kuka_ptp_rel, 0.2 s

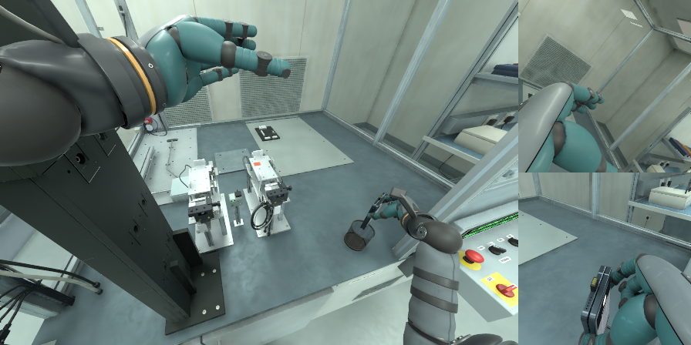R joints -6 19 51 120 23 -70 41, 374 -500 236, 59 6 -80, 35 -92 19, 41, tips 14 8 124, 15 83 125, 6 45 63, -10 43 56, -22 42 51. L joints 151 36 -114 122 20 -24 -163, 385 -103 665, 5 -99 -9, -98 -3 -21, 96, tips 15 12 123, 21 -106 124, 4 -106 125, -13 -107 122, -28 -104 102. Torso joints 751. Camera 135 -27 683, 74 -22 -63, -28 -96 0

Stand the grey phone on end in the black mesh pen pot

R: PTP_REL {A1 -0.58, A2 -0.92, A3 0.31, A4 -0.93, A5 -0.09, A6 1.41, A7 -0.25}
R: GRIP(25.8)
